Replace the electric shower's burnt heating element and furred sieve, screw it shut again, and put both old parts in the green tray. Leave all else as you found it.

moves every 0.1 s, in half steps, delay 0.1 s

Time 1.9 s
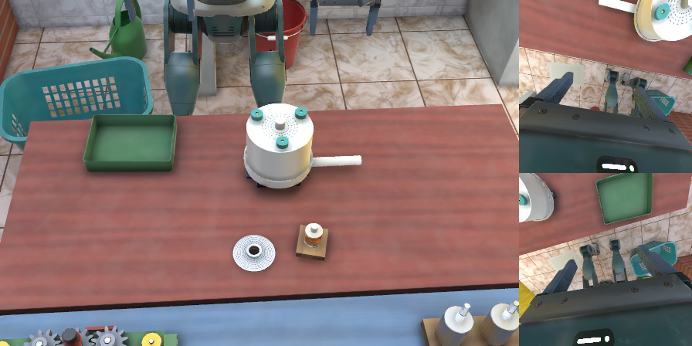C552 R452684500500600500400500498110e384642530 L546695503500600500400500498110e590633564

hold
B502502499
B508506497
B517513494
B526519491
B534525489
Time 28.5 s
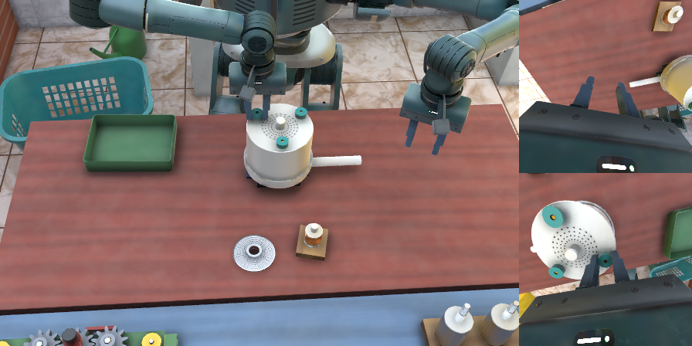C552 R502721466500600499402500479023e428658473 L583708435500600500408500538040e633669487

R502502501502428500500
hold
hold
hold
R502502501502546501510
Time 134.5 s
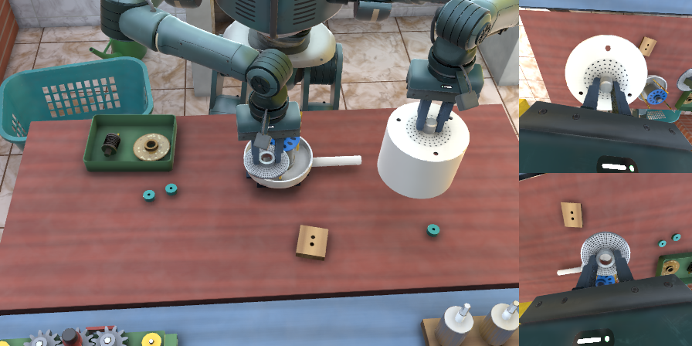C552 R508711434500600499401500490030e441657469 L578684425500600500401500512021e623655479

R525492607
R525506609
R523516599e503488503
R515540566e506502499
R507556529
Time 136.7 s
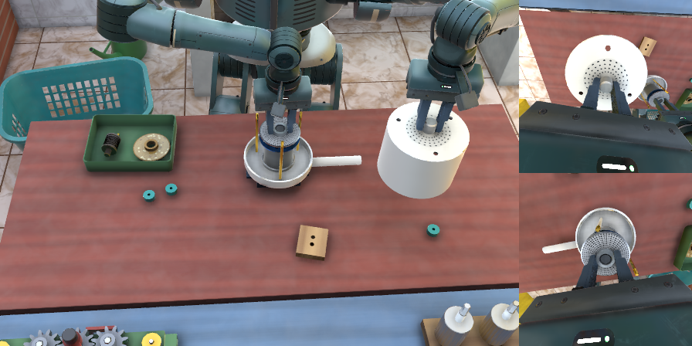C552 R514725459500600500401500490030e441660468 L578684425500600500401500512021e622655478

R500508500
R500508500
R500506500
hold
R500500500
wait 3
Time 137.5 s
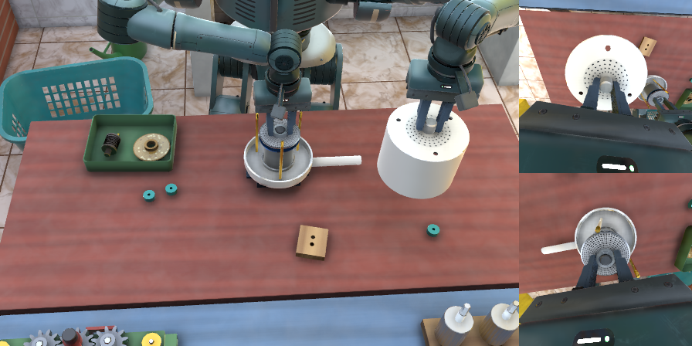C552 R514726459500600500401500490030e441660468 L578684425500600500401500512021e622655478

hold
hold
R500500500500500500516
hold
hold
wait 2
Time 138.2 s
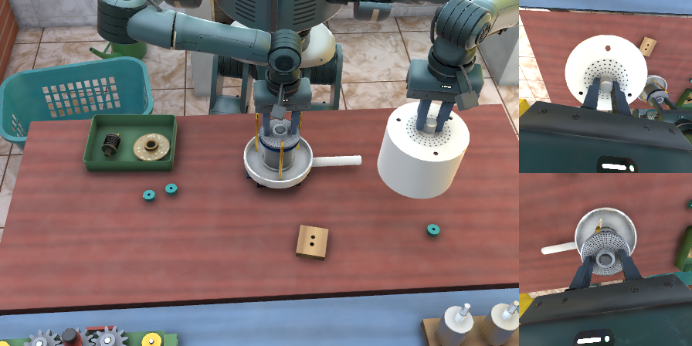C552 R514726459500600500401500490046e441660468 L578684425500600500401500512021e622655478

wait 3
R498498500 L500496500
R498480500 L497478503e494484501
R498456500500500500497 L489456507e487464505
R480434494500506500500 L462454521e479450509
R456428488500512500500 L433466538e477454505
R428446480500518500500 L411488551e477470497
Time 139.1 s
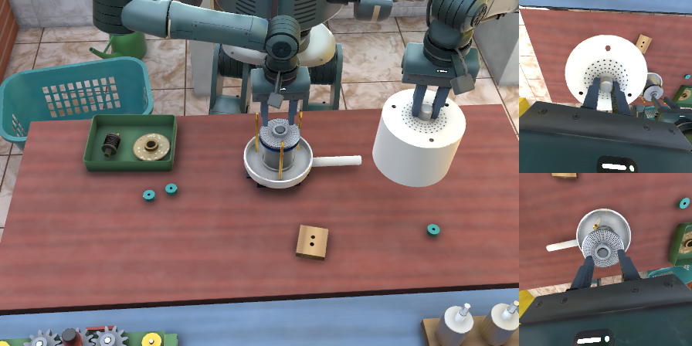C552 R512716459500600500400500492043e439656470 L573677428500600500401500512021e620649479

R406476475500524500500 L406504555e475480489
R397500473500528500500 L404514555e472484486
R395508471500528500500 L404514555e465480483
R399526472500528502500 L402514556e459478483
R406544475500530502500 L402514556e452478480
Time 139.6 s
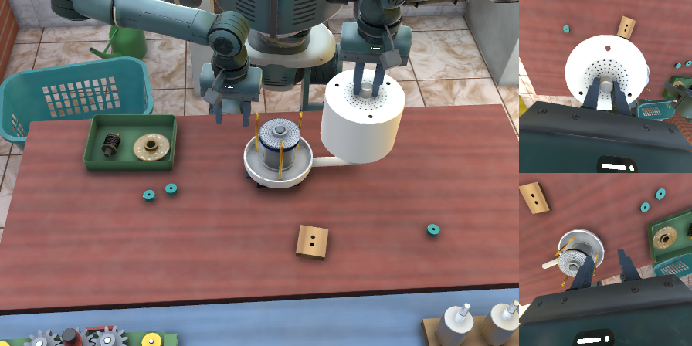C552 R485714452500600500401500517043e415656480 L546679443500600500401500512021e610641476

R416562476500530500500 L404514555e446478480
R421570477500528500500 L406514555e440478481
R423574479500526500500 L405518553e436478482
R423574479500526500500 L407526552e432482481
R423576479500528500500 L427552541e447504473
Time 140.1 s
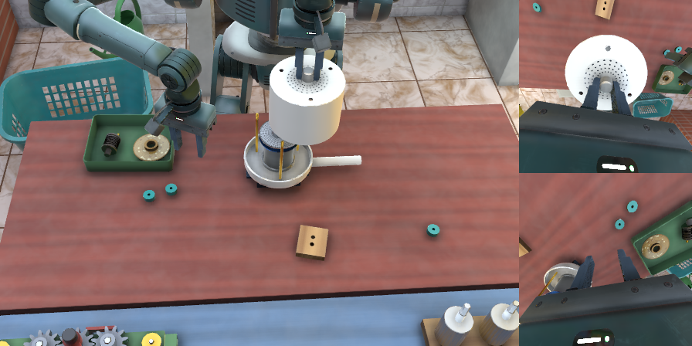C552 R463731446500600500409500541043e402666488 L522684458500600500401500512021e594636471

R425576478498528500500 L451580528
R427574478499528502500 L478602513500502502500
R430570479500526502500 L493606506
R443556484500520500500 L500594502
R458540489500514500500 L502574500
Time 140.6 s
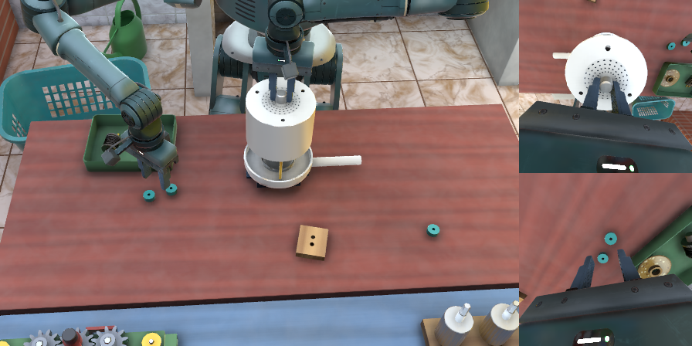C552 R445750441500600500421500561043e396675493 L515708462500600500401500512021e589645464

R478520495 L502550500e496516491
R491506498498502500500 L502530500
L500514500
hold
hold
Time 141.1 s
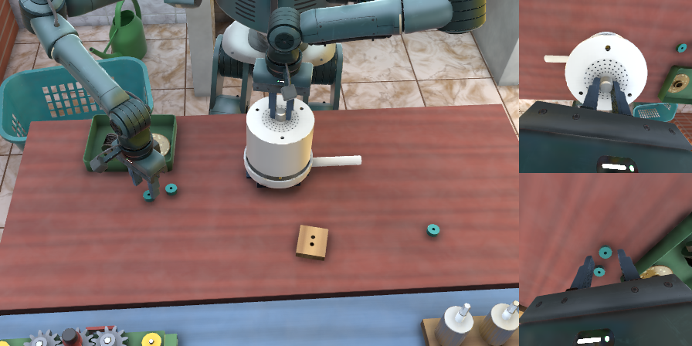C552 R442752440500600500423500564043e395676495 L515716461500600500401500512021e588647462

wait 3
L500500498
L500504498500498500500
L500508498
L500510500
L500510500
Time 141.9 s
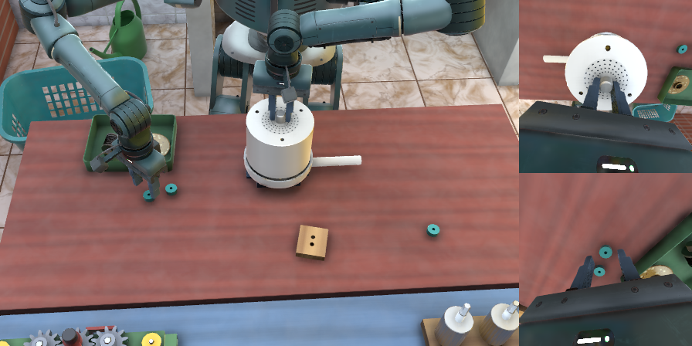C552 R442752440500600500423500564043e395676494 L515717461500600500401500511021e588648462

L500510500
L500510500
L500510502
L500510502
L500510500
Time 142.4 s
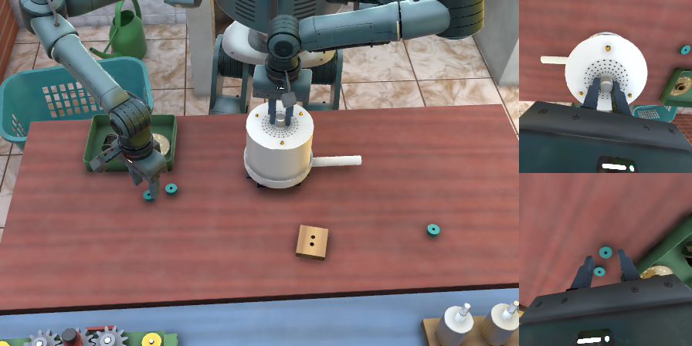C552 R442752440500600500423500564043e395676494 L515720461500600500401500511021e588650461

L500510500
L500508500
L500506500
hold
L500498500
hold
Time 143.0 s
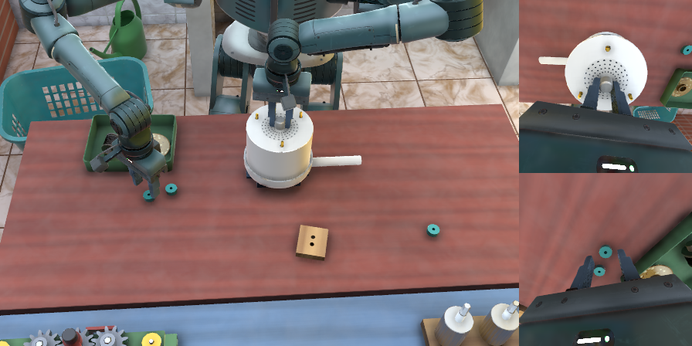C552 R442752440500600499423500564043e395676494 L515722461500600500401500511021e588650461

hold
hold
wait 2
R500522502 L500500500500500500515
R501542504
R501546504
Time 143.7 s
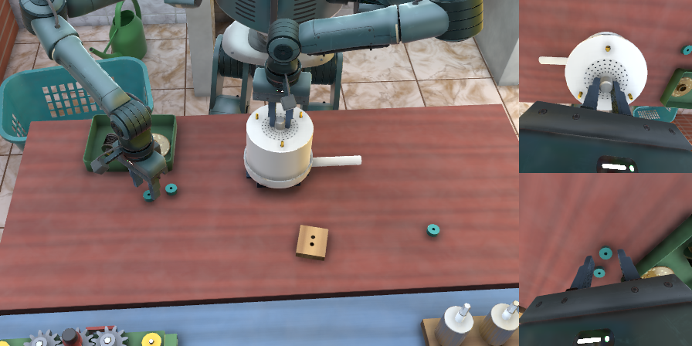C552 R442756441500600500423500564043e395678494 L515722461500600500401500511030e588650461

R500534500
R500518500
R500506500
hold
R500500500500500500475
hold
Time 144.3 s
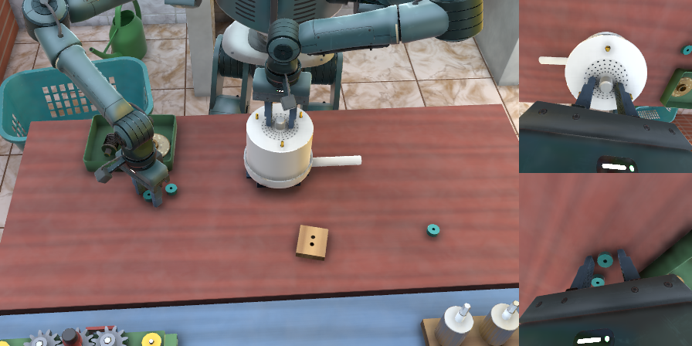C552 R442761441500600500423500564043e396680493 L515722461500600500401500511036e588650461

hold
hold
hold
hold
R500500500500500500491 L502488500
L506466499
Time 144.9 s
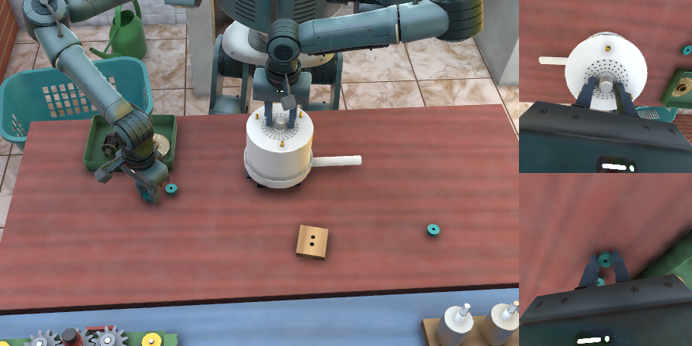C552 R442761441500600500423500564025e396680493 L515722461500600500401500511036e588650461

L520452489500494500507
L546454477500482500500
L570468465500472500500
L589484457500466500500e578502533
L596500453500464500500e580510537
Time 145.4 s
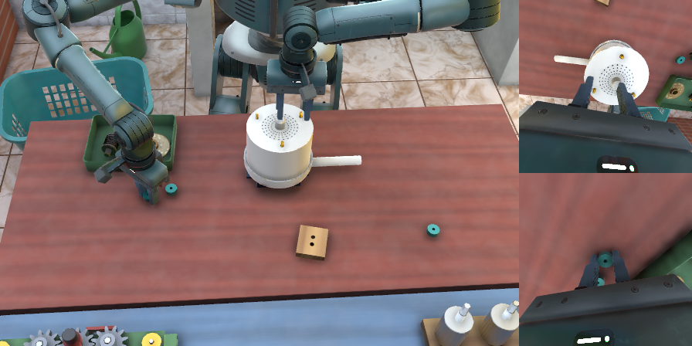C552 R442761441500600500423500564025e396680493 L526712456500600500400500497043e602648467

L596512453500462500500e576518536
L594526456500462498500
L589540457500464498500
L587552457500464498500
L585558460500462500500
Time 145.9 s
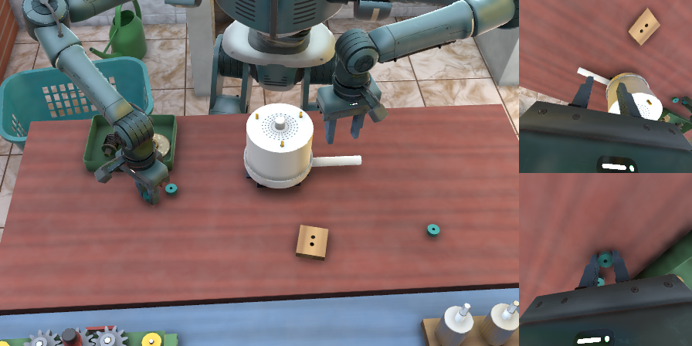C552 R442761441500600500423500564025e396680493 L548717445500600500405500468043e616653473

L583558460500462500500
L581558461498464500500e535526527
L581560461498464499500e528526522
L579558461500464498500e525528519
L581560461500464500500e520530514
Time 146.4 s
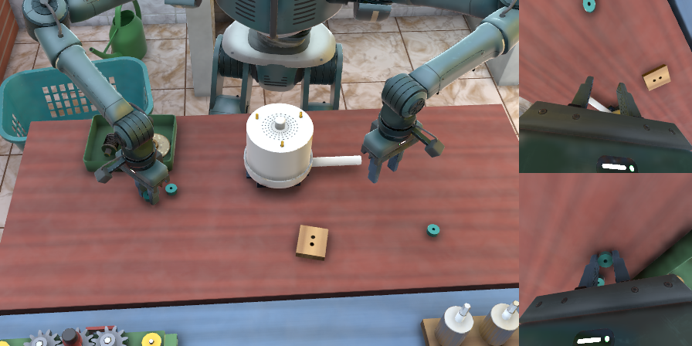C552 R442761441500600500423500564025e396680493 L569732435499600500421500438043e627662480

L581560461500464500500
L581558461500464498500
L579558461500466498500
L568550468498470500500
L550536476498478500500
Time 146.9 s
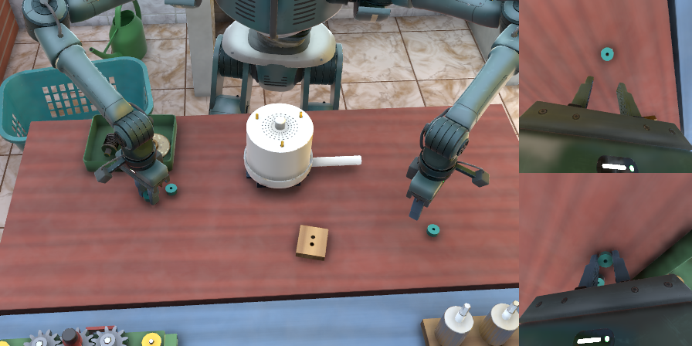C552 R442761441500600500423500564025e396680493 L590747424500600501445501416043e630670482

L529520485498486500500
hold
L501502498
hold
L500500500
R502488500 L500510500
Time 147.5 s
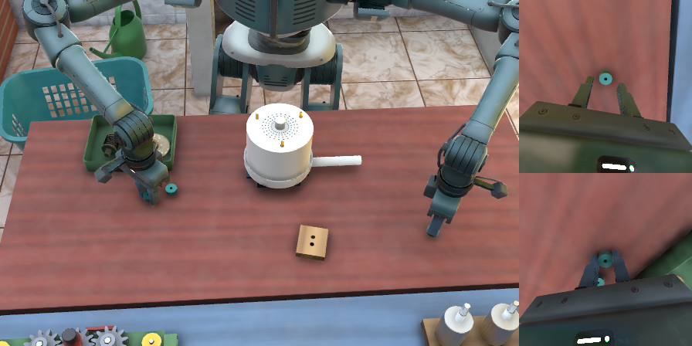C552 R442761441500600500423500564025e396680493 L598753421499600500455500411043e631672482

R504464501 L498532500
R513442505500494500500 L498544500
R527428510500482500500 L500538500
R543426517500472500500 L500524500500500500475
R554430522500466500500e514462489
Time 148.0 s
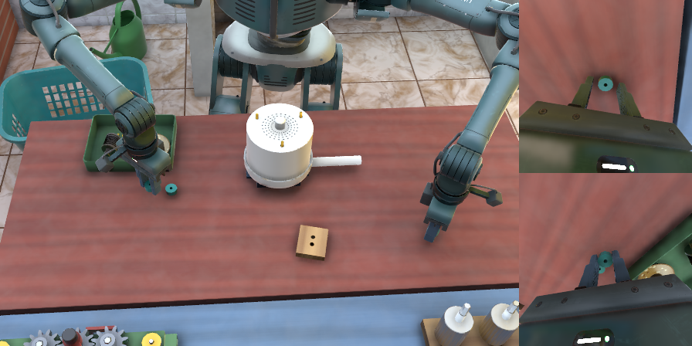C552 R445751442500600499420500559025e395676494 L598760421500600500455500411043e630675481

R561434523500462500500e519464483
R563436524502460500500
R563436524502460500500
R561438525500462500500
R563438524500462500500 L500500500500500500492
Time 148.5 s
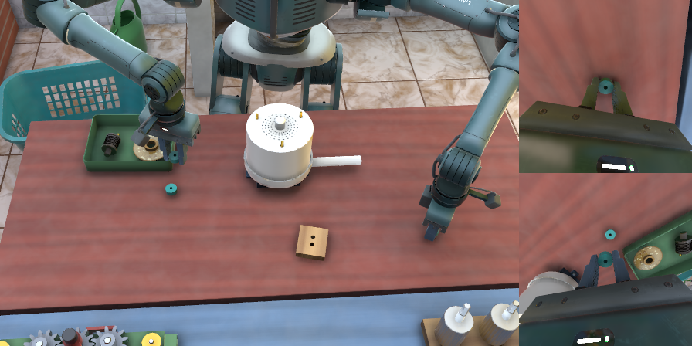C552 R462731448500600499403500526025e401666489 L597761421500600500455500411025e630675480

R563438524500462500500
R563438524500462500500
R563440524502460500500
R567448525502460500500e547466475
R572458526500462500500
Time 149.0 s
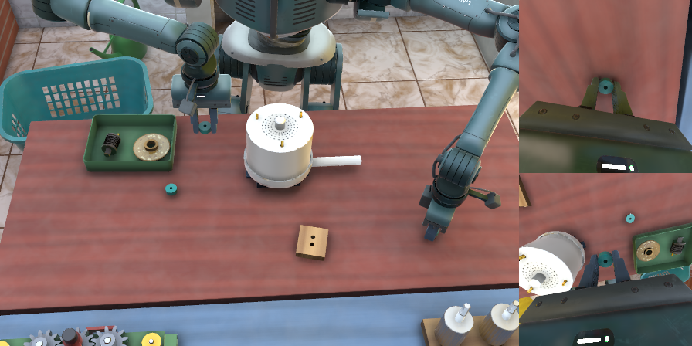C552 R477717454500600499400500495025e408660484 L597761421500600500455500411024e630675480

R577472529500462500500
R581486532500460500500
R579500531500464500500
R572512526500468500500
R552522519500478500500
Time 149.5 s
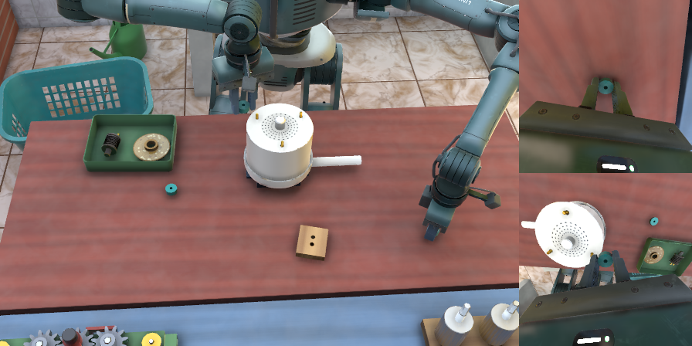C552 R499711462499600499409499458025e427655474 L597761421500600500455500411024e630675480

R525528509500488498500e522508489
R505524503e503506497
R498512500
hold
hold
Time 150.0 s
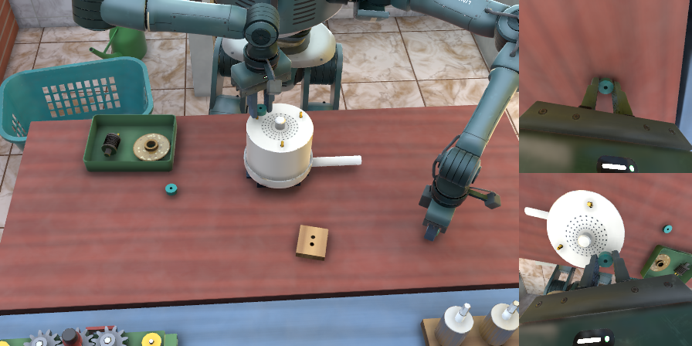C552 R504716464500600499413500451025e430656473 L597761421500600500455500411024e630675480

hold
R499502502500494500500
R495502505500486500500
R493502506500480500500
R493502506502480500500
R496502507502480501500
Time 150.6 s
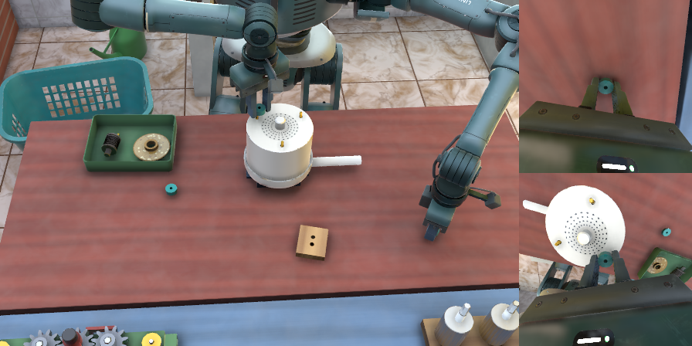C552 R503716465500600499418500442025e428657473 L597761421500600500455500411024e630675480

R496502507500480502500
R497506505498480500500
R498508500500482500500
R500510500500482500500
R502510500500480500500
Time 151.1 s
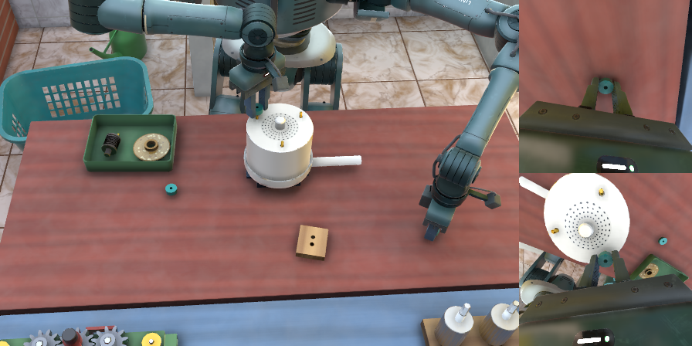C552 R502718466500600500429500429025e428659473 L597761421500600500455500411024e630675480

R500510500500480500500
R500510500500480500500
R500510500500480500500
R500510500500480500500
R500510500500482500500
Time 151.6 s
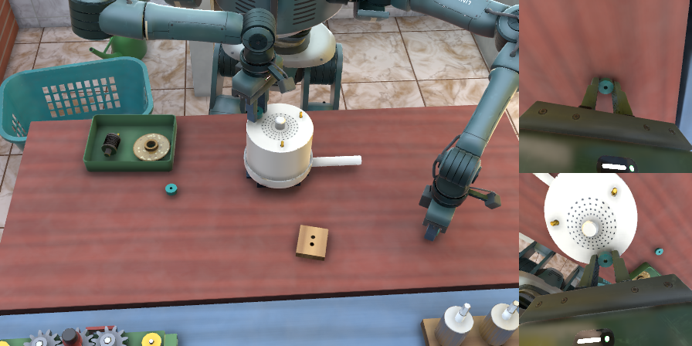C552 R502720466500600500442500419025e428661472 L597761421500600500455500411024e630675480

R500510500500482500500e500500500
R500510500
hold
hold
R500510500500544500500 L500478498
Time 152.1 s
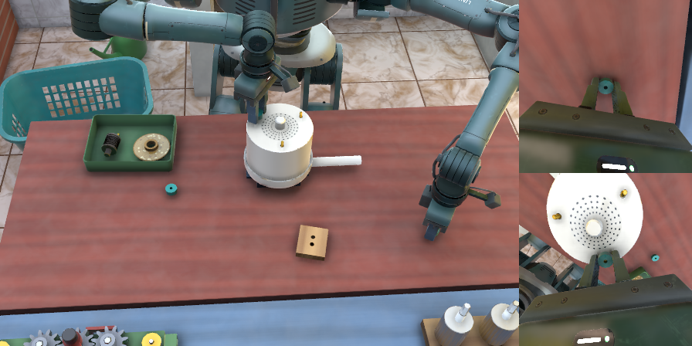C552 R502721466500600499451499413025e428661472 L597761421500600500455500411024e630675480

R500510500500590500500 L498454500500498500500e504476507
R500510500500616500500 L492432502500492500500
R500510500500618500500e503482503 L487424505500482500500
R500510500500618500500e505478505 L481424506502472500500
R500510500500620500500 L476428510500466500500
